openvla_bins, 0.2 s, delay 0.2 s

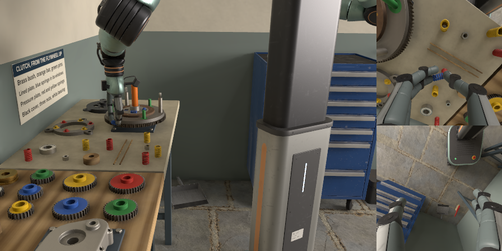R 404 -258 1463, -1 94 33, -88 15 -45, 126, tips 0 -75 146, 12 74 147, -12 74 147. L -234 -20 1162, -2 94 35, 42 32 -85, 13, tips 0 16 145, 12 -9 144, -12 -19 147. Base. Camera 455, 1 -95 -32

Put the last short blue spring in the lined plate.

128 128 128 128 128 128 255 128 128 128 128 128 128 128 128 128 117 116 142 128 84 114 0 128 128 128 128 128 128 128 128 128 128 128 128
